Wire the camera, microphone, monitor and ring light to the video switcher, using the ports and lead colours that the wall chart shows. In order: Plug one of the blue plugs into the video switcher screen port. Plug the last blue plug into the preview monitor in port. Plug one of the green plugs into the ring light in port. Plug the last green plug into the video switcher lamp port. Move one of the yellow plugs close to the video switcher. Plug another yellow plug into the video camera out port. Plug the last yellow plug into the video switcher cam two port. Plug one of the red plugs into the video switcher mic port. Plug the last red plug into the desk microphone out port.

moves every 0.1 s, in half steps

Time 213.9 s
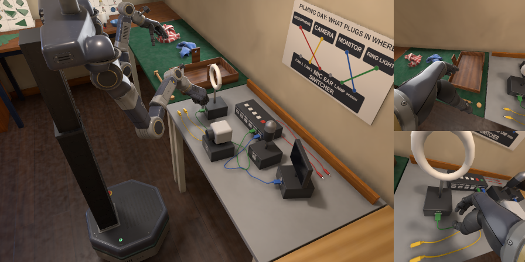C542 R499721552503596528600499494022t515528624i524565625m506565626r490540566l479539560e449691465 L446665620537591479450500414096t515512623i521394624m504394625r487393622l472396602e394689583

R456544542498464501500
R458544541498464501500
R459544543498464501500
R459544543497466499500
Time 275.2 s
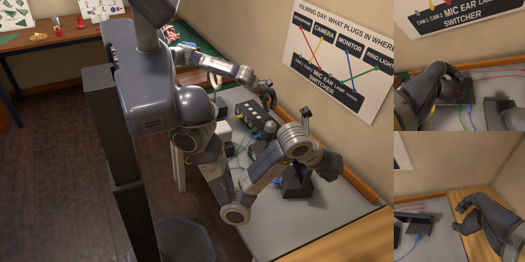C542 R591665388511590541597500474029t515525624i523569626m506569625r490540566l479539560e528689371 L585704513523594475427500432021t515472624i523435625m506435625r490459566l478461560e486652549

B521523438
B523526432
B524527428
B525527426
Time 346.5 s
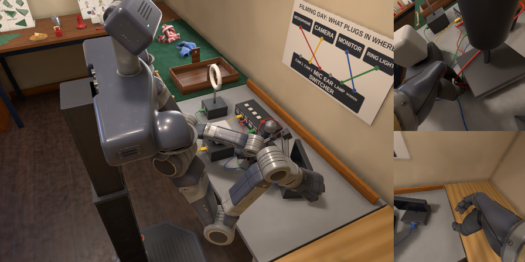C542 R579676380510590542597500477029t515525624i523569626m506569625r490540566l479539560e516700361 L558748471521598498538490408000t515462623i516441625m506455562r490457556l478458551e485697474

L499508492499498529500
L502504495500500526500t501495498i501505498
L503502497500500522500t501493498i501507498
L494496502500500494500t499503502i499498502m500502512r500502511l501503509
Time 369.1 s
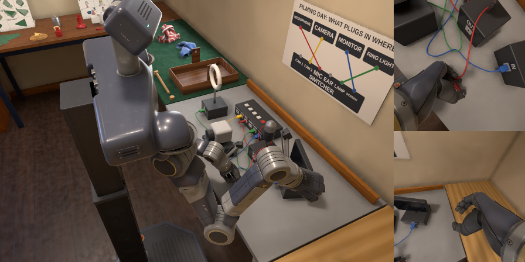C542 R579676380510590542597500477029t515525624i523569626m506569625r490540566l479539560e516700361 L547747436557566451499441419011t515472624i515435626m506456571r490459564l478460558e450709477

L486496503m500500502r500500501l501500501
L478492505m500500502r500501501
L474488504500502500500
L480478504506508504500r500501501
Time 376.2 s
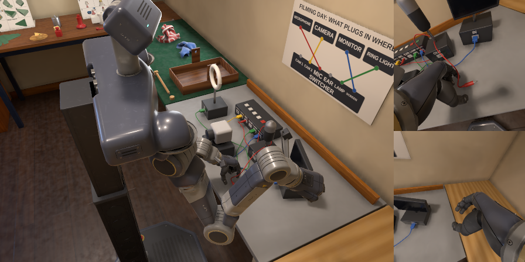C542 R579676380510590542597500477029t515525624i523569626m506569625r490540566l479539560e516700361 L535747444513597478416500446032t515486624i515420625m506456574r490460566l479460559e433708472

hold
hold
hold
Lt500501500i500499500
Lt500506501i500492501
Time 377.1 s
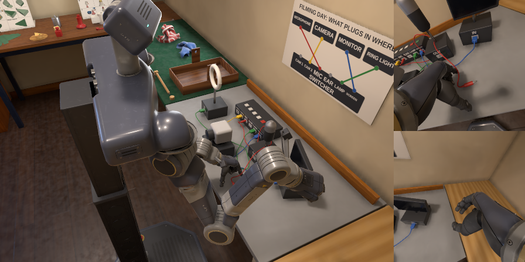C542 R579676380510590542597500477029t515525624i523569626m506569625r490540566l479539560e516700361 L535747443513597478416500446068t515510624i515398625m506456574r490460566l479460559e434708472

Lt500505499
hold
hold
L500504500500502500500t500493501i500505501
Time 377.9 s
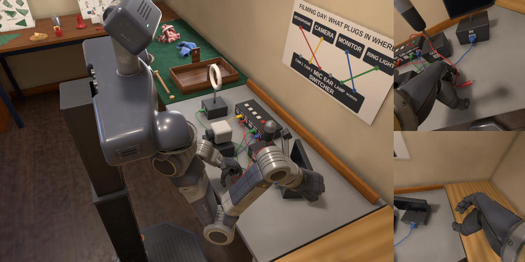C542 R579676380510590542597500477029t515525624i523569626m506569625r490540566l479539560e516700361 L536750442513597478414500449045t515493621i515410626m506456574r490460566l479460559e434708472

L504508494497506499500t501489484i500508489
L505506496497504499500t501490488i501511482
L505506496499504498500t501487494i501510484
L505508496499504498500i501509492
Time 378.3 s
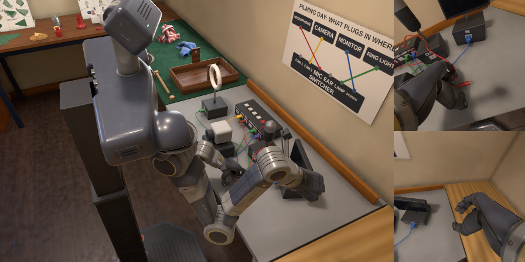C542 R579676380510590542597500477029t515525624i523569626m506569625r490540566l479539560e516700361 L538752441513596476412500453024t516479607i516423608m506456574r490460566l479460559e435708472

L503512497500504500500t500495499i501510498
L501512497500504500500t500500499i500505500
L501512497t500502500i501505500
L499510498t500501500i500503500
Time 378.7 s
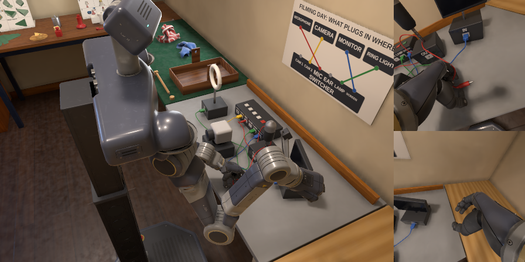C542 R579676380510590542597500477029t515525624i523569626m506569625r490540566l479539560e516700361 L539754440512596476411500454018t517477606i517431608m506456574r490460566l479460559e436708473

L497506499t501498500
Lt501500500
Lt500497500i500504499r500500499
Li500501500r501500500
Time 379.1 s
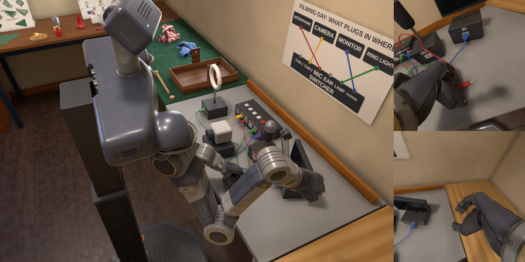C542 R579676380510590542597500477029t515525624i523569626m506569625r490540566l479539560e516700361 L539755440512596476411500454015t517475606i517434607m506456574r490460566l479460559e436708473

Lt500497499i501503499
Lt500498500i500500501
L498502496497502499500i500503499r499500500
L498504490i499500500r499500500
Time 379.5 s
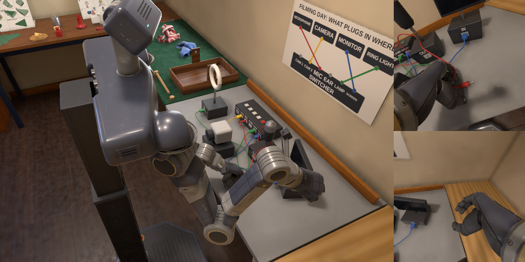C542 R579676380510590542597500477029t515525624i523569626m506569625r490540566l479539560e516700361 L539755439513596475411500455012t517472606i517435607m506456574r490460566l479460559e436708473

L499504487
L499504487497500499500t501499500i500499500m500500501
hold
Lm500501501
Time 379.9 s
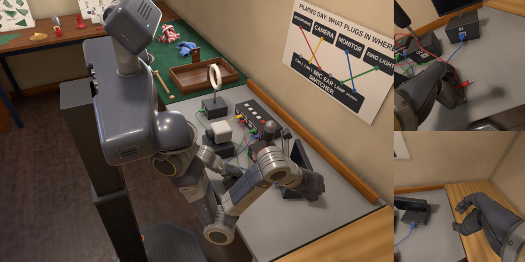C542 R579676380510590542597500477029t515525624i523569626m506569625r490540566l479539560e516700361 L539756437513596474411500455012t518472606i517434608m506456574r490460566l479460559e437708473

L497498499
Li500501500
hold
hold
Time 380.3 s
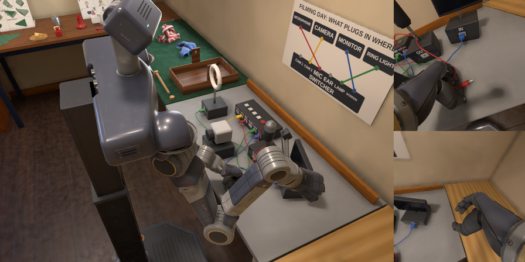C542 R579676380510590542597500477029t515525624i523569626m506569625r490540566l479539560e516700361 L539756437513596473411500455011t518472606i517434608m506457575r490460566l479460559e437708473

L498498501496490495500
L498498501491482493500m499500500
L497500497493486494500
L498500494m500499500
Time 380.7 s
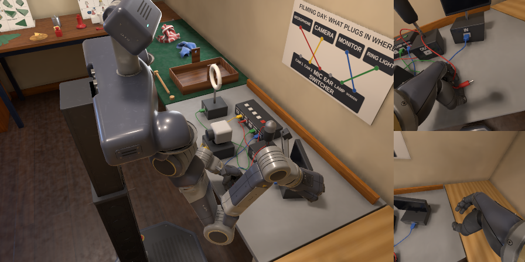C542 R579676380510590542597500477029t515525624i523569626m506569625r490540566l479539560e516700361 L539756436519594471415501447010t518471606i518435608m506457575r490460566l479460559e435708473

L498500494498496501500
L498500496
L498500496
L497500499499500498500
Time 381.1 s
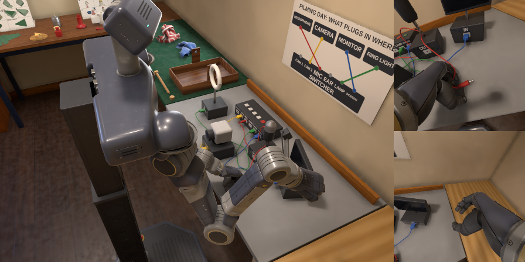C542 R579676380510590542597500477029t515525624i523569626m506569625r490540566l479539560e516700361 L539756435519594471416500446011t518471606i517434608m506456574r490460566l479460559e437708474

L498498501
hold
hold
L498500501
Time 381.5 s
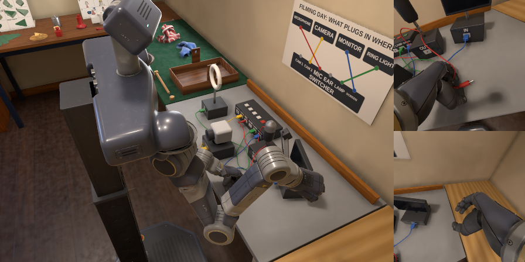C542 R579676380510590542597500477029t515525624i523569626m506569625r490540566l479539560e516700361 L539756435520593470416500446011t518471606i517434608m506456574r490460566l479460559e436708473

Lt500501500i500499500
L498492501503500501500t499504500i499496500
L496480502t499503500i500499500
L496474502503500501500t499509500i499492500
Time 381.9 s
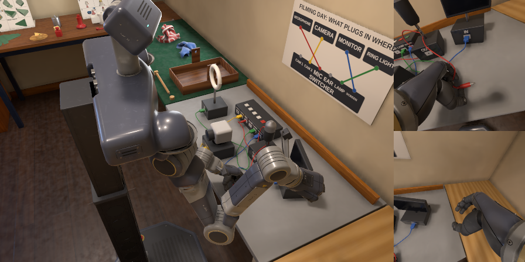C542 R579676380510590542597500477029t515525624i523569626m506569625r490540566l479539560e516700361 L539753436519594472416500446015t517474606i517432608m506456575r490460566l479460559e437708474

L495476504503500501500t498509502i499492500
L496476506503500501500t499507500i499492500
L495476509503500503500t499510507i499488510
L493470509503500503500t499510509i499490510
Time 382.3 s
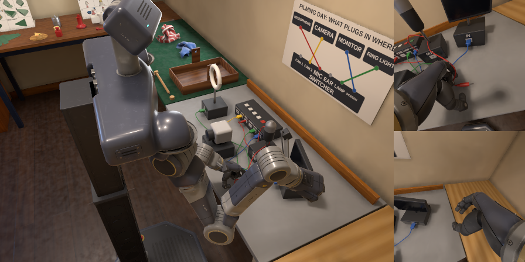C542 R579676380510590542597500477029t515525624i523569626m506569625r490540566l479539560e516700361 L538748437517595474416500446034t516486611i515418614m506456575r490460566l479460559e437708474

L492464512503500503500
L493460509505500502500
L496458506505500502500
L497462503503500503500t500500501
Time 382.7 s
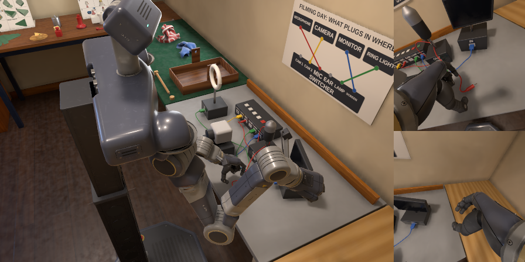C542 R579676380510590542597500477029t515525624i523569626m506569625r490540566l479539560e516700361 L537739439516596477416501446042t515492617i515414618m506456575r490460566l479460559e439708475

L498468501503500503500
L498480501503500503500
L498490501
hold
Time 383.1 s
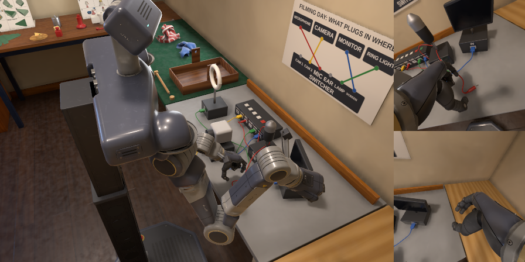C542 R579676380510590542597500477029t515525624i523569626m506569625r490540566l479539560e516700361 L537736439514597479416500445041t515492617i515414618m506456575r490460566l479460559e443709476

hold
Lt500499499i500501499
L499502498t500497498i500502500
L503506492499496498500t500494500i500506500m500500498r500500499l500500499
L507510486499492498500t500496494i500505493m500501500r500499500l500501500
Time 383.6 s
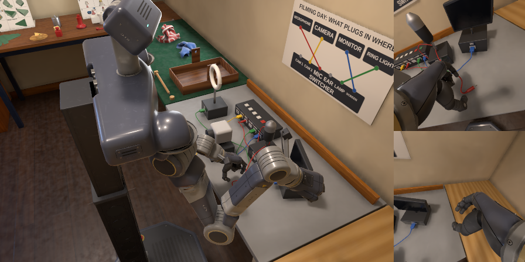C542 R579676380510590542597500477029t515525624i523569626m506569625r490540566l479539560e516700361 L538737438515597479417501444035t515488616i515419617m506456574r490460565l479460559e444709476

L511512485497492499500t501493491i501507490e537498517
L513514484497490499500t501492491i501508492m500500501r500500501l500500501e541498516
L512516487499490498500t501491495i501509497
L507520486499494498500t501496498i501506499
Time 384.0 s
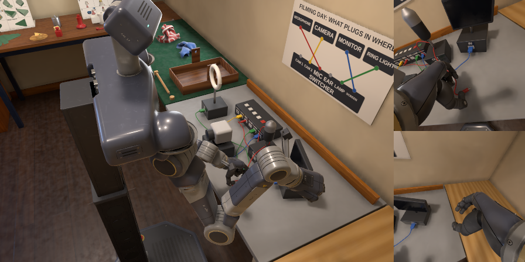C542 R579676380510590542597500477029t515525624i523569626m506569625r490540566l479539560e516700361 L541740434518596479421501438020t516478606i517429608m506456575r490460566l478461560e452708479

L504526494498496501500t501498500i501505500
L499534498498498501500
L498536501t500499500
L497536503t500497500
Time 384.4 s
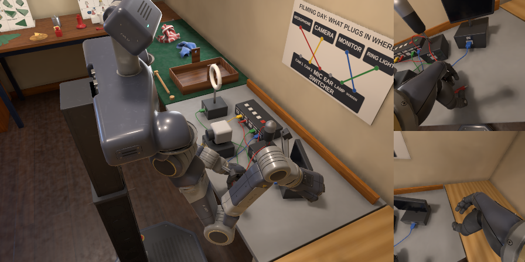C542 R579676380510590542597500477029t515525624i523569626m506569625r490540566l479539560e516700361 L542748433517596478422500437017t517477607i517432608m506456575r490460566l478461560e452708479

L498534505t500500499i500501499
L496530506t500497499i500504498m500500498r500500498l501500499
L495524504t500499500i500501500m500500499r500500499l501500500
L494516502t500496499i500503499m500500499r500500499l500500499
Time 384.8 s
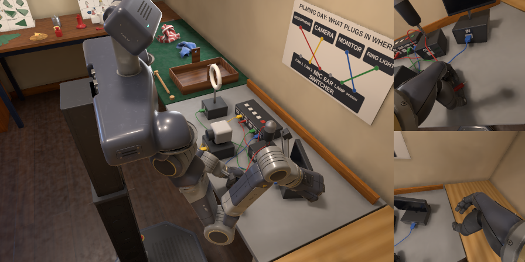C542 R579676380510590542597500477029t515525624i523569626m506569625r490540566l479539560e516700361 L541754434517596478422500437014t517474606i518434607m506456573r490460565l479461559e450708478

L497510503t501499501i500498501m500500501r500500501l500500501
L497506503
Lt500501501
hold
